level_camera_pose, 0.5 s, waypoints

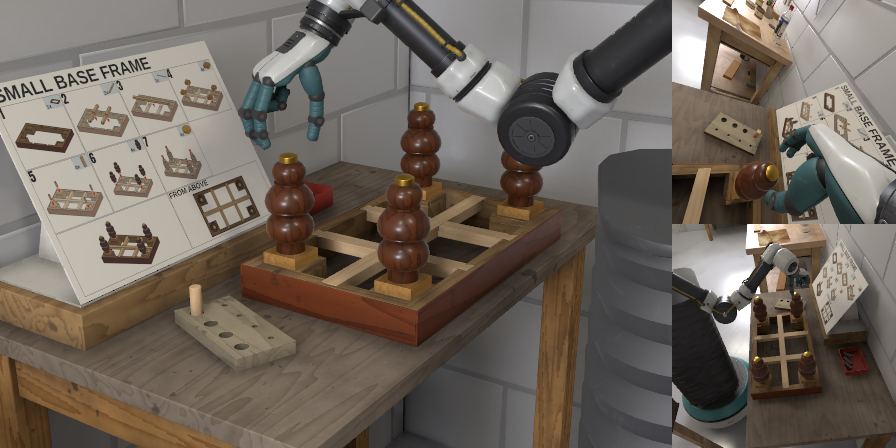R -68 334 1286, 0 100 0, -90 0 -44, 57, tips 15 11 124, 24 83 125, 6 82 125, -10 40 67, -22 39 60. Base. Camera 566, 0 34 94, 100 1 0
R483584571500600500410500456057t500500500i500500500m500500500r500500500l500500500 B500500500

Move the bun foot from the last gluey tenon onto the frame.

R483594571500600500410500456057i500501500
